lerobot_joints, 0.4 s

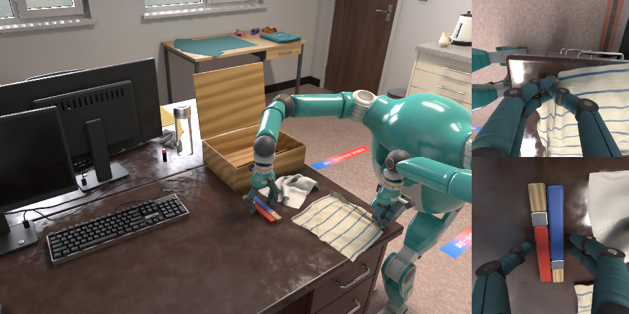R joints 114 56 -79 76 94 -86 -135, 620 -185 24, -1 -1 -100, -100 -1 1, 60, tips 0 -39 146, 12 38 147, -12 38 147. L joints 124 63 -88 139 -89 76 104, 341 103 22, 1 -1 -100, 100 1 1, 0, tips 0 5 145, 12 -4 146, -12 -3 146. Torso joints 324. Base. Camera 1256 599 810, -48 -72 -51, -83 55 1
{"right_j1.pos": 114.4, "right_j2.pos": 56.5, "right_j3.pos": -78.8, "right_j4.pos": 76.1, "right_j5.pos": 94.4, "right_j6.pos": -86.4, "right_j7.pos": -135.5, "right_grip.pos": 47, "right_thumb_x.pos": 0.0, "right_thumb_y.pos": -38.8, "right_thumb_z.pos": 145.6, "right_index_x.pos": 11.5, "right_index_y.pos": 38.0, "right_index_z.pos": 146.9, "right_middle_x.pos": -11.5, "right_middle_y.pos": 37.9, "right_middle_z.pos": 146.6, "left_j1.pos": 123.7, "left_j2.pos": 62.8, "left_j3.pos": -88.2, "left_j4.pos": 139.4, "left_j5.pos": -89.2, "left_j6.pos": 76.2, "left_j7.pos": 103.7, "left_grip.pos": 0, "left_thumb_x.pos": 0.0, "left_thumb_y.pos": 4.8, "left_thumb_z.pos": 145.0, "left_index_x.pos": 11.5, "left_index_y.pos": -4.4, "left_index_z.pos": 146.1, "left_middle_x.pos": -11.5, "left_middle_y.pos": -2.8, "left_middle_z.pos": 146.0, "t1.pos": 323.6, "forward.pos": 0.0, "left.pos": 0.0, "turn_left.pos": 0.0}

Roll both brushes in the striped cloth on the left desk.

{"right_j1.pos": 113.7, "right_j2.pos": 56.2, "right_j3.pos": -78.8, "right_j4.pos": 76.0, "right_j5.pos": 94.0, "right_j6.pos": -85.7, "right_j7.pos": -135.5, "right_grip.pos": 48, "right_thumb_x.pos": 0.0, "right_thumb_y.pos": -38.4, "right_thumb_z.pos": 145.6, "right_index_x.pos": 11.5, "right_index_y.pos": 38.4, "right_index_z.pos": 146.9, "right_middle_x.pos": -11.5, "right_middle_y.pos": 38.0, "right_middle_z.pos": 146.6, "left_j1.pos": 123.7, "left_j2.pos": 62.8, "left_j3.pos": -88.2, "left_j4.pos": 139.4, "left_j5.pos": -89.2, "left_j6.pos": 76.2, "left_j7.pos": 103.7, "left_grip.pos": 0, "left_thumb_x.pos": 0.0, "left_thumb_y.pos": -23.2, "left_thumb_z.pos": 126.5, "left_index_x.pos": 11.5, "left_index_y.pos": 17.4, "left_index_z.pos": 134.3, "left_middle_x.pos": -11.5, "left_middle_y.pos": 18.1, "left_middle_z.pos": 134.2, "t1.pos": 323.6, "forward.pos": 0.0, "left.pos": 0.0, "turn_left.pos": 0.0}
